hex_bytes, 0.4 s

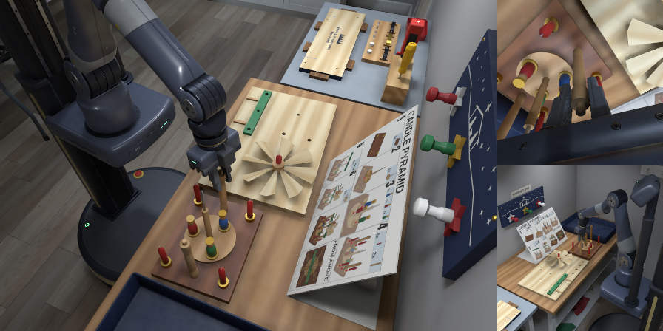R -62 629 477, 10 99 -10, 65 1 76, 22. Base. Camera 774, 0 77 64, 100 0 0

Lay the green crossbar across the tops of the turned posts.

7FD8027B3800800800B84800800800
